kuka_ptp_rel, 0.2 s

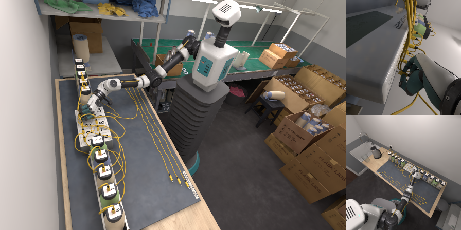R joints 45 10 58 54 -39 -120, 769 -259 123, 90 -24 -38, 29 95 9, 0, tips 17 37 106, 19 56 107, 6 45 63, -11 43 56, -22 42 51. Torso joints 427. Base. Camera 1011 446 870, -62 -38 -68, -67 72 21

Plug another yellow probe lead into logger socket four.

PTP_REL {A1 -0.06, A2 0.10, A3 -0.37, A4 0.88, A5 0.37, A6 -0.67}
